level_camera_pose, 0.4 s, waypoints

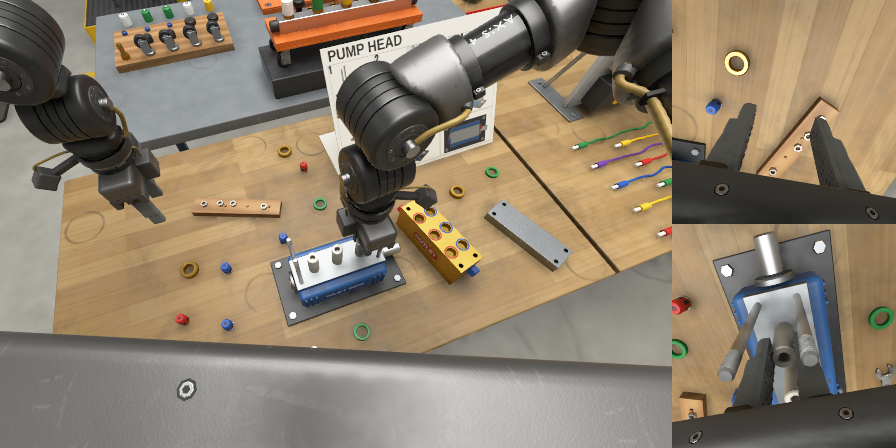R 47 506 251, -1 100 1, 34 1 -94, 18. L -323 471 310, 0 100 0, -34 0 94, 49. Base. Head 3 60. Camera 621, 0 87 50, 100 0 0
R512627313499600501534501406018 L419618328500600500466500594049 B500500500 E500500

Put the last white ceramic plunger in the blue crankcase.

R512627313499600500534501406000
